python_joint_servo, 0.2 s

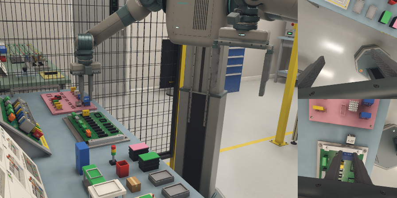R joints 15 56 -30 125 57 -100 166, 421 -367 95, -1 -1 -100, -86 51 0, 28. L joints 77 58 -71 114 -93 100 -125, 543 334 299, 0 0 -100, 0 -100 0, 128. Torso joints 885. Base. Camera 1381 531 514, -82 -48 -30, -52 86 4
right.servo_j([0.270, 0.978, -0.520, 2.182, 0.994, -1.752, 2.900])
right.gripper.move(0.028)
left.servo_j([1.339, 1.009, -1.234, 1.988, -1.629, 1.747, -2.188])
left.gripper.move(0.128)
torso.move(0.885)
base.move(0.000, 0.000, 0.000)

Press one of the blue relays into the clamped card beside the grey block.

right.servo_j([0.419, 0.824, -0.613, 2.101, 0.945, -1.847, 2.930])
right.gripper.move(0.000)
left.servo_j([1.338, 1.010, -1.233, 1.989, -1.628, 1.746, -2.188])
